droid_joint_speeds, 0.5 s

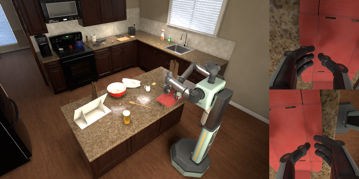R joints 100 9 -113 113 -68 -3 12, 414 -7 962, 6 0 -100, -100 -1 -6, 9, tips 0 -19 145, 23 8 143, 0 8 143, -23 8 143. L joints 94 -1 -112 60 -74 16 153, 592 -8 962, -5 0 -100, -100 -1 5, 9, tips 0 19 145, 23 -7 143, 0 -7 143, -23 -8 142. Torso joints 820. Base. Camera -490 1450 2303, 63 -51 -59, -63 -78 0

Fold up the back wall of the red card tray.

[0.00, -0.01, 0.00, 0.01, -0.01, -0.01, 0.02, 0.85, 0.000, 0.000, 0.000, 0.000, 0.023, 0.007, 0.000, 0.024, 0.009, 0.000, 0.023, 0.008, 0.00, 0.00, 0.00, -0.01, -0.01, 0.01, 0.00, 0.84, 0.000, 0.000, 0.000, 0.000, -0.024, 0.008, 0.000, -0.025, 0.009, 0.000, -0.022, 0.008, 0.000, 0.000, 0.000, 0.000]
